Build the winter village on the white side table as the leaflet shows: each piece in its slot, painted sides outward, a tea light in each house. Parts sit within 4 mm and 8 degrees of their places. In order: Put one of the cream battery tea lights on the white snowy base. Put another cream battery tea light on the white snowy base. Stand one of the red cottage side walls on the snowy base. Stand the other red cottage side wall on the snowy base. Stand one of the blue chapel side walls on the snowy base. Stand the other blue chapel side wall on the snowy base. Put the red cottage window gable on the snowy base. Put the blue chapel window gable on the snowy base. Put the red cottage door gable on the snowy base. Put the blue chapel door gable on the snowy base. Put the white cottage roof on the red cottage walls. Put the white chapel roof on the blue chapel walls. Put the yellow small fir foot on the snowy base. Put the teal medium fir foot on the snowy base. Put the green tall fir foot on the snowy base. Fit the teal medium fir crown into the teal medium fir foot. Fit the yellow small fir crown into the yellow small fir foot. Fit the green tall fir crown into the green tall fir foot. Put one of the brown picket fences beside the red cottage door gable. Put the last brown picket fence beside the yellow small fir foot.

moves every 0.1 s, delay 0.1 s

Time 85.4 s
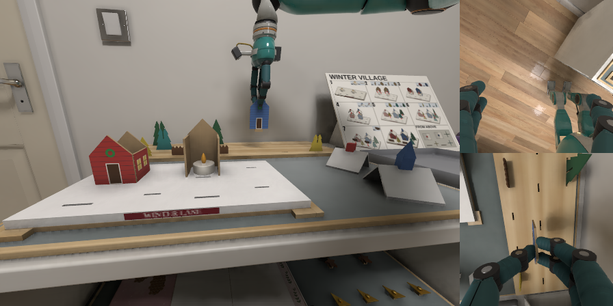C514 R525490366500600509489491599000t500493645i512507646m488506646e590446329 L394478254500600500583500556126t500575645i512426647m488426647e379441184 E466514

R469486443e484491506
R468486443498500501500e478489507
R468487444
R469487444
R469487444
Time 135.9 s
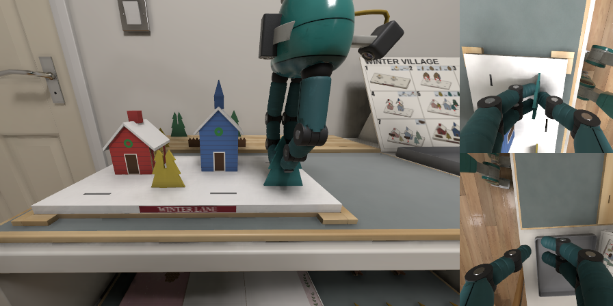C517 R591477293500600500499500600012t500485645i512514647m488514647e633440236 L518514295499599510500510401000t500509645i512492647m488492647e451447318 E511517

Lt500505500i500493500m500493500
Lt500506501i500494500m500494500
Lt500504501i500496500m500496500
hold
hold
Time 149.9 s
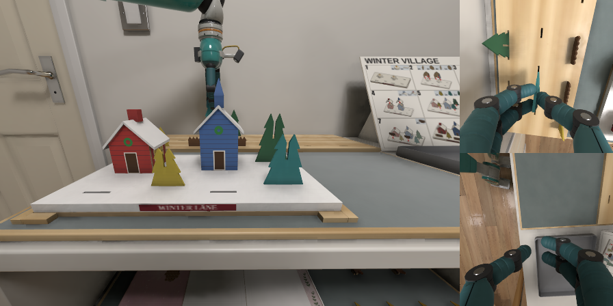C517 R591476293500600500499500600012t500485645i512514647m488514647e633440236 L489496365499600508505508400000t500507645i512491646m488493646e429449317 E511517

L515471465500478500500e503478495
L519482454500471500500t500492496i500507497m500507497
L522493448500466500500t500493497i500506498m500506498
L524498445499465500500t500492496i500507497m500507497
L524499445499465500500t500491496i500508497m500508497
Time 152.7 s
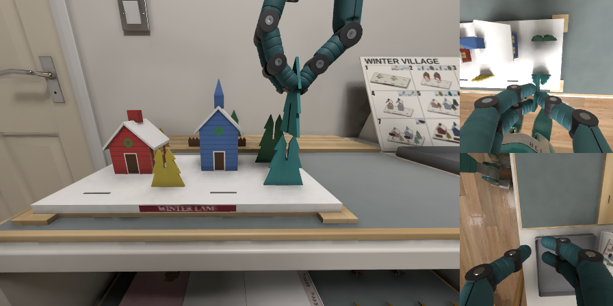C517 R591477293500600500499500600012t500485645i512514647m488514647e633440236 L518492296489599499599511493000t500507645i512491646m488493647e451430312 E511517

L500510500500501500500
L500511500
L500511500
L500511500
L500511500
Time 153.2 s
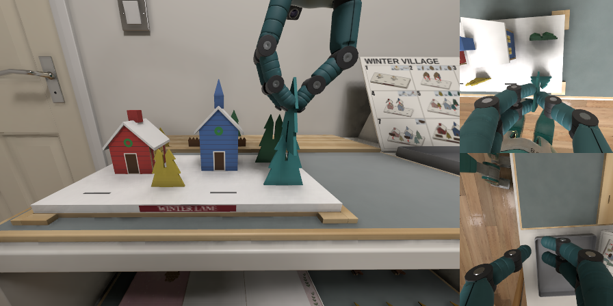C517 R591477293500600500499500600012t500485645i512514647m488514647e633440236 L518497296489599499599511492000t500507645i512491646m488493647e452432313 E511517

L500510500
L500508500
L500506500
L500506500
L500506500
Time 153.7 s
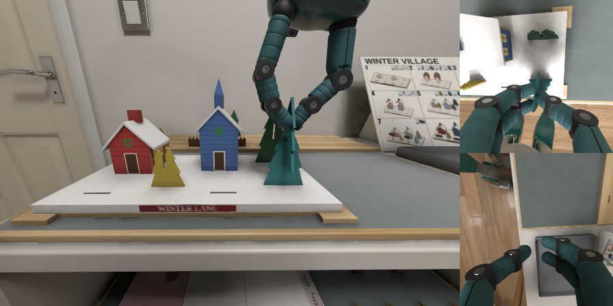C517 R591477293500600500499500600012t500485645i512514647m488514647e633440236 L518502296489599500599511492000t500507645i512491646m488493647e453435314 E511517

L500506500
L500504500
hold
Lt500493496i500508496
Lt500492496m500507497
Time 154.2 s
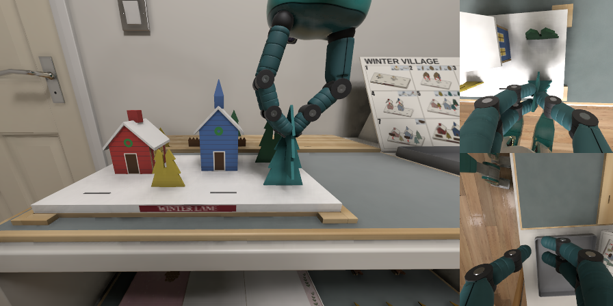C517 R591477293500600500499500600012t500485645i512514647m488514647e633440236 L518504296489599500599511492000t500507645i512491646m488492647e453436315 E511517

Lt500493497i500507497m500506497
L499501500t500498499i500502499m500502499
Lt500501500i500499500m500499500
Lt500502500i500497500m500498500
Lt500504500i500496500m500497500
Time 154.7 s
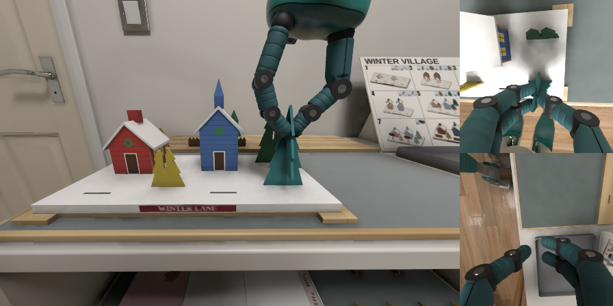C517 R591477293500600500499500600012t500485645i512514647m488514647e633440236 L518504296489599499599511492000t500508645i512490646m488491647e453436315 E511517

Lm500496500
Lt500504501m500497500
Lt500504501i500500501
L500499500i500501500
L500490500
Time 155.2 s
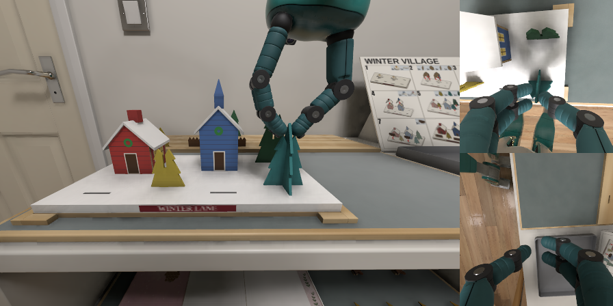C517 R591477293500600500499500600012t500485645i512514647m488514647e633440236 L518504296489599499599511492008t500512645i512487647m488487647e453436315 E511517

L497480501
L483476506
L465477513500500499500e459488496
L451481518500500498500
L443484520500500497500
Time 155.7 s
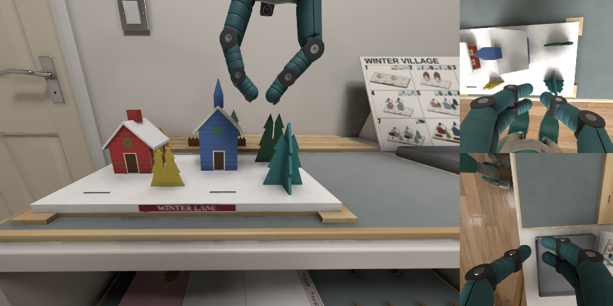C517 R590476293500600500498500600012t500485645i512514647m488514647e632439236 L503492300491600500599509492009t500514646i512488646m488487647e435431312 E511517

L440485521500500498500
L440486521500500498500e436504480
L441486521500500498500e440503474
L441486522500500498500e444505470
L440486522500500499500
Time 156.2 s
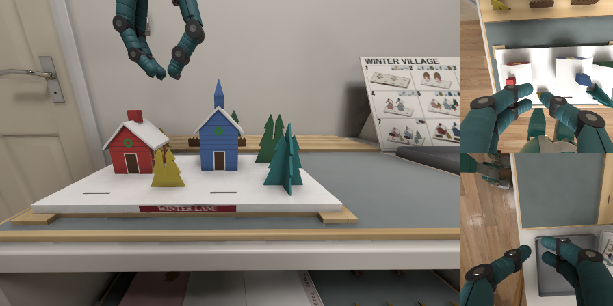C517 R591477293500600500499500600012t500485645i512514647m488514647e633440236 L475485311496600500600504492009t500514646i512488646m488487647e407433304 E511517

L441485521500500499500
L444486520500500498500
L448488519
L461491514500500499500
L475494509
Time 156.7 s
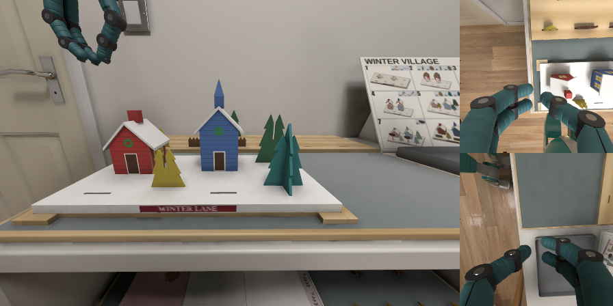C517 R591477293500600500499500600012t500485645i512514647m488514647e633440236 L445478322500600500600500492009t500514646i512488646m488487647e384438287 E511517

L488497504
hold
hold
hold
hold
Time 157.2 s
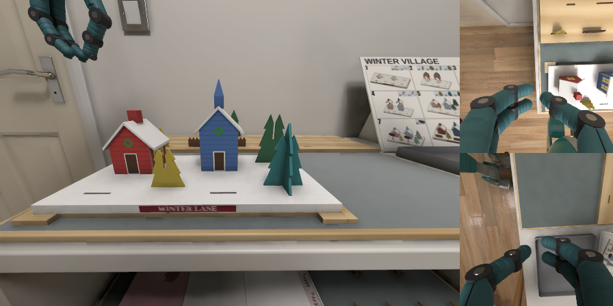C517 R591477293500600500499500600012t500485645i512514647m488514647e633440236 L441477323500600500600500492009t500514646i512488646m488487647e381439283 E511517

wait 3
B500499503
B499497511
B499493522
B499489533
B498485544
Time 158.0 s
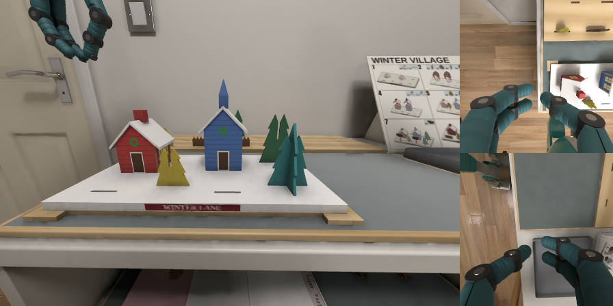C517 R591477294500600500498500600012t500485645i512514647m488514647e633440237 L440477323500600500600500493009t500514646i512488646m488487647e381439282 E511517

B497482554
B497480561
B498478567
B498477573
B498476576
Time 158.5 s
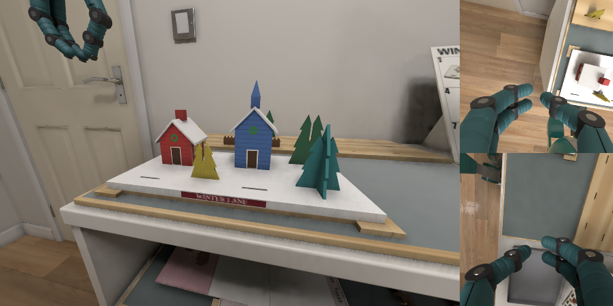C517 R589480295500600500496500600012t500485645i512514647m488514647e632443239 L438480320500600500600500495009t500514646i512488646m488487647e380442279 E511517

B497475577
B497475577
B498475575
B498477570
B498479564
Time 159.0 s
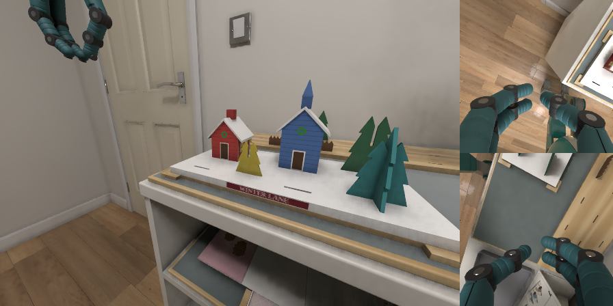C517 R589477298500600500495500600012t500485645i512514647m488514647e633440243 L437477322500600500600500496009t500514646i512488646m488487647e379439279 E511517

B498482557
B498485548
B498488538
B498491528
B499494517
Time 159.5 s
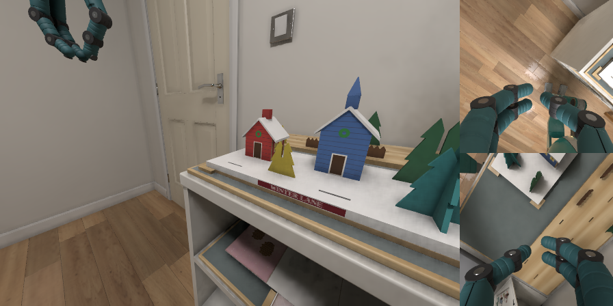C517 R589477297500600500496500600012t500485645i512514647m488514647e632440241 L438477323500600500600500495009t500514646i512488646m488487647e380439281 E511517

hold
hold
hold
hold
hold
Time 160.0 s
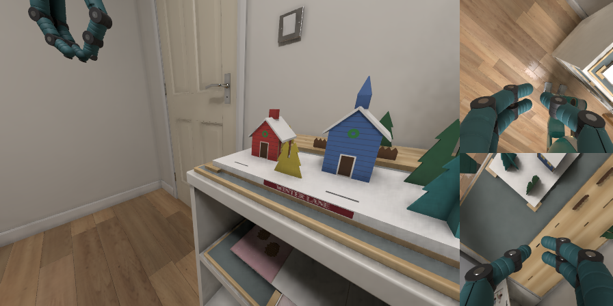C517 R591472292500600500499500600012t500485645i512514647m488514647e632435235 L440473322500600500600500492009t500514646i512488646m488487647e381435282 E511517

hold
E488500
E462500
E433500
E416500
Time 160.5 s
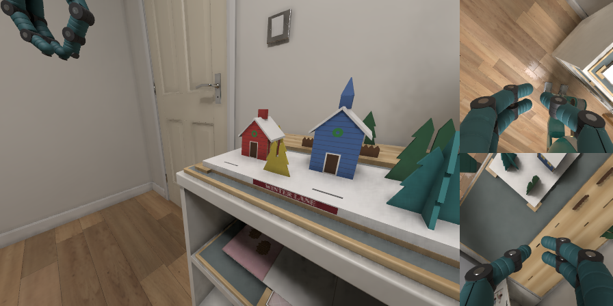C517 R586480295500600500493500600012t500485645i512514647m488514647e630443240 L433480317500600500600500497009t500514646i512488646m488487647e376442273 E507517

E420500
E445500
hold
hold
hold
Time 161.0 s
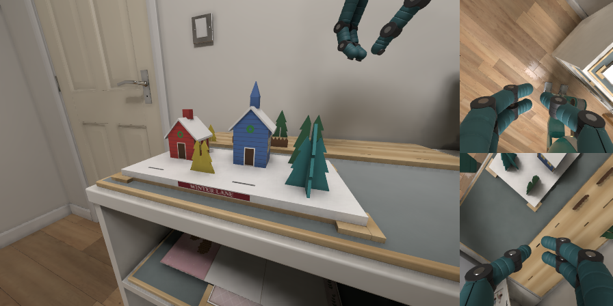C517 R558477323500600500460500592012t500485645i512514647m488514647e618440287 L407477292500600500595500532009t500514646i512488646m488487647e368439232 E488517

hold
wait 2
R492503504500502500500
R483507510500505500500
R471513517501509500500
R461517523501512501500
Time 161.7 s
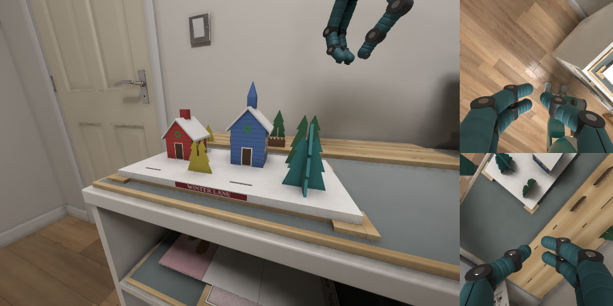C517 R552481323500600500462500593012t500485645i512514647m488514647e614442288 L406480288500600500595500532009t500514646i512488646m488487647e367441228 E487517

R454520527501515501500
R451521528502516500500
R449521529502516500500e455503530
R449521529502515501500
R450521529503515501500
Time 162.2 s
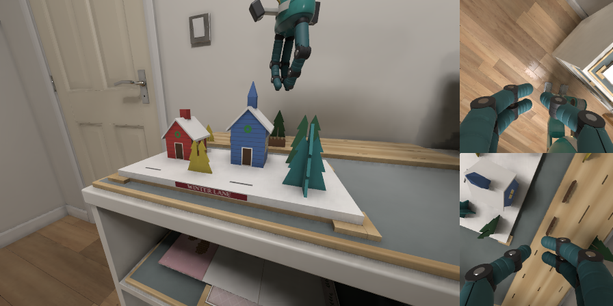C517 R525492339500600502491498600012t500485645i512514647m488514647e588445309 L406480288500600500595500532009t500514646i512488646m488487647e367441228 E487517

R450522529503516500500
R450521530503516500500
R450521529502516500500
R453520527502515500500
R458518525503513500500
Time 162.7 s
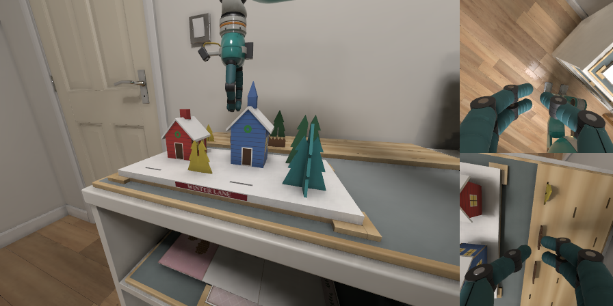C517 R500503354502600505518495598012t500485645i512514647m488514647e565450316 L406480288500600500595500532009t500514646i512488646m488487647e367441228 E487517

R468513519503510500500
R479508513502507500500e472502497
R491503507
hold
R500500501
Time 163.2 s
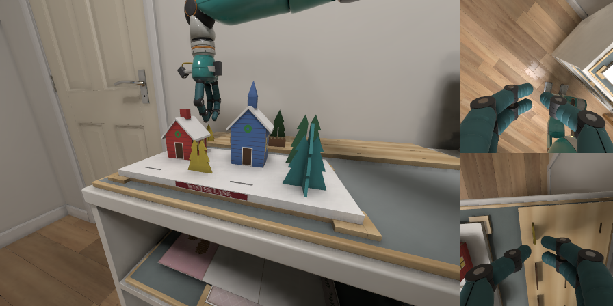C517 R486509363503600507534492594012t500485645i512514647m488514647e544454317 L406480288500600500595500532009t500514646i512488646m488487647e367441228 E487517

hold
R500500500
R500501499
R500509500
R500518500
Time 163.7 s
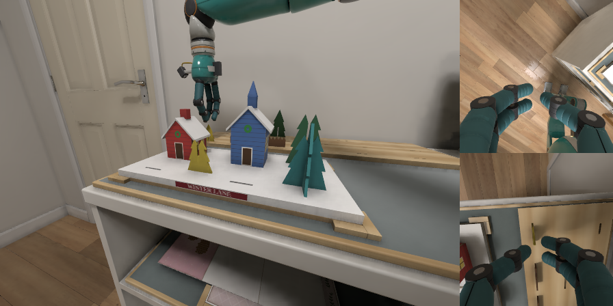C517 R485509363503600507534492594012t500485645i512514647m488514647e545454317 L406479288500600500595500532009t500514646i512488646m488487647e367441228 E487517

R500522499
R500520500
R500513500500500501500
hold
hold
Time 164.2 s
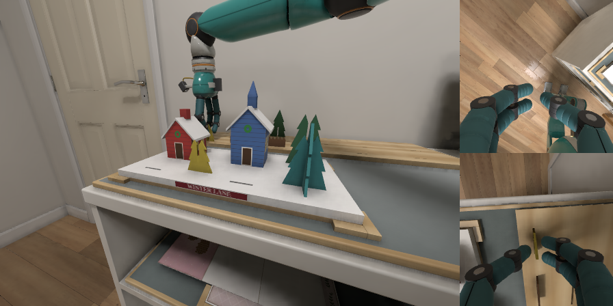C517 R485519363502600507534492594012t500485645i512514647m488514647e546459318 L406479288500600500595500532009t500514646i512488646m488487647e367441228 E487517

hold
Rt500504501i500494500m500494500
hold
Rt500505500i500494499m500494499
Rt500506499i500494499m500494499
R500495500t500506500i500495500m500495500
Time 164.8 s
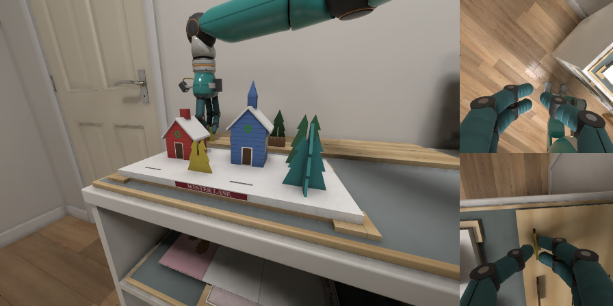C517 R485518363502600507534492594003t500489646i512509647m488509647e546459318 L406479288500600500595500532009t500514646i512488646m488487647e367441228 E487517

R500485500t500501500i500499500m500499500
R500476499500499500500t500504497i500497498m500497498
R500469498500498500500t500508495i500494496m500494496
R500465492500494500500t500511494i500492496m500492496
R501463482500487499500m500493497e510478496
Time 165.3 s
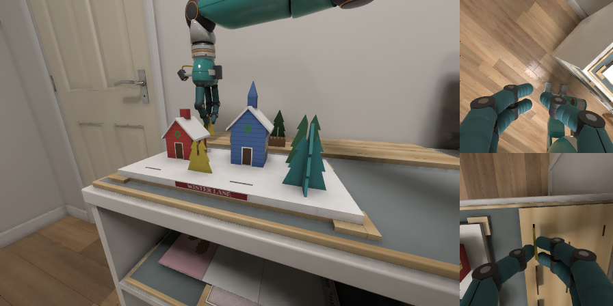C517 R485509363502600507533492594000t500491645i512507646m488507646e546455317 L406479288500600500595500532009t500514646i512488646m488487647e367441228 E487517

R502467471500478499500e519478496
R503475461499470500500t500509496e523484498
R504482455499466500500
R504488454499466500500
R503490454499465500500
